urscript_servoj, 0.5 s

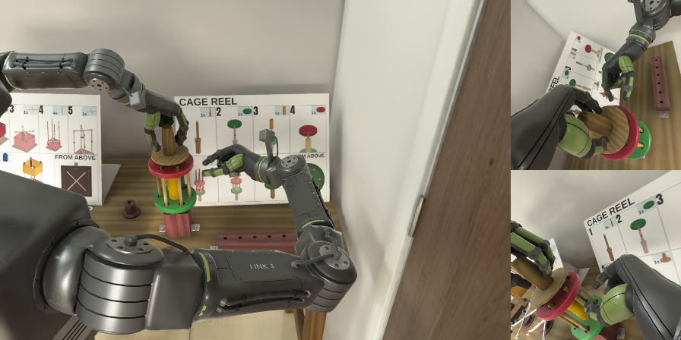R joints 58 44 -64 79 137 -48 0, 525 -81 198, -41 85 -34, 90 43 -1, 13, tips 15 28 124, 15 68 126, 6 44 74, -10 40 66, -22 39 60. L joints 99 27 -86 105 72 -71 50, 487 -4 273, 0 0 -100, -85 53 0, 36, tips 15 -21 125, 24 -73 126, 6 -72 125, -10 -41 63, -21 -40 57. Torso joints 370. Base. Camera -232 -503 836, 74 30 -60, 38 -93 1
servoj([1.0115, 0.7666, -1.1111, 1.3795, 2.3980, -0.8456, 0.0061]) # right
rq_move(221) # right
set_thumb([0.015, 0.028, 0.124]) # right
set_index([0.015, 0.068, 0.126]) # right
set_middle([0.006, 0.044, 0.074]) # right
set_ring([-0.010, 0.040, 0.066]) # right
set_little([-0.022, 0.039, 0.060]) # right
servoj([1.7278, 0.4719, -1.4965, 1.8320, 1.2612, -1.2393, 0.8704]) # left
rq_move(158) # left
set_thumb([0.015, -0.021, 0.125]) # left
set_index([0.024, -0.073, 0.126]) # left
set_middle([0.006, -0.072, 0.125]) # left
set_ring([-0.010, -0.041, 0.063]) # left
set_little([-0.021, -0.040, 0.057]) # left
set_torso([0.370])
set_base([0.000, 0.000, 0.0000])

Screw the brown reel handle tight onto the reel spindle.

servoj([1.0124, 0.7676, -1.1114, 1.3813, 2.3976, -0.8447, 0.0073]) # right
set_index([0.016, 0.068, 0.126]) # right
set_middle([0.006, 0.044, 0.075]) # right
set_little([-0.021, 0.039, 0.060]) # right
servoj([1.8429, 0.1484, -1.6178, 1.6547, 1.2445, -1.8192, 1.9630]) # left
rq_move(191) # left
set_thumb([0.015, -0.028, 0.125]) # left
set_index([0.024, -0.066, 0.126]) # left
set_middle([0.006, -0.067, 0.125]) # left
set_ring([-0.010, -0.041, 0.066]) # left
set_little([-0.022, -0.040, 0.059]) # left
set_base([0.000, 0.000, 0.0002])
